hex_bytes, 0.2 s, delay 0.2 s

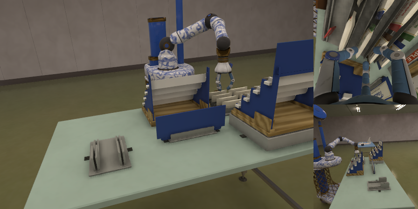R 363 385 1193, 1 100 -6, 26 -7 -96, 43, tips 0 -30 147, 25 15 146, -26 15 147. Base. Camera 492, -2 36 93, 100 7 0

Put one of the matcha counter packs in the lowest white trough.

800800800800800800B26800800800800800800800800800800800800
